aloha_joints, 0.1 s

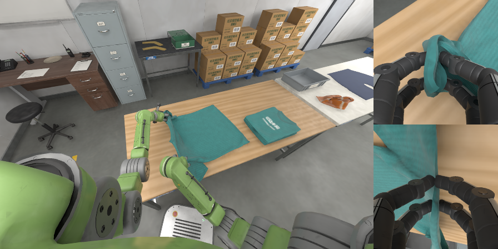R joints -59 3 0 114 108 134 61, 360 91 932, 40 -4 -91, -45 86 -23, 0, tips 18 -7 144, 18 4 143, -18 8 144, -18 -8 145. L joints 17 4 42 47 46 -64 66, 703 290 936, 71 -19 -68, -26 -97 0, 1, tips 18 10 145, 18 -7 143, -18 -9 144, -18 7 144. Torso joints 800. Base. Head 10 52. Camera 106 17 1639, 61 11 -79, 17 -98 0
[0.300, 0.075, 0.727, 0.828, 0.803, -1.117, 1.158, 0.01, 0.018, 0.010, 0.145, 0.018, -0.007, 0.143, -0.018, -0.009, 0.144, -0.018, 0.007, 0.144, -1.029, 0.061, 0.005, 1.988, 1.892, 2.331, 1.071, 0.00, 0.018, -0.007, 0.144, 0.018, 0.004, 0.143, -0.018, 0.008, 0.144, -0.018, -0.008, 0.145, 0.800, 0.000, 0.000, 0.000, 0.176, 0.906]

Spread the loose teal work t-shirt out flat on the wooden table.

[0.295, 0.078, 0.726, 0.825, 0.795, -1.115, 1.164, 0.00, 0.019, -0.013, 0.132, 0.018, 0.023, 0.124, -0.018, 0.023, 0.124, -0.018, -0.024, 0.124, -1.022, 0.057, 0.005, 1.994, 1.901, 2.326, 1.071, 0.00, 0.018, 0.014, 0.131, 0.018, -0.027, 0.122, -0.018, -0.024, 0.123, -0.018, 0.025, 0.123, 0.800, -0.026, 0.039, 0.000, 0.178, 0.906]
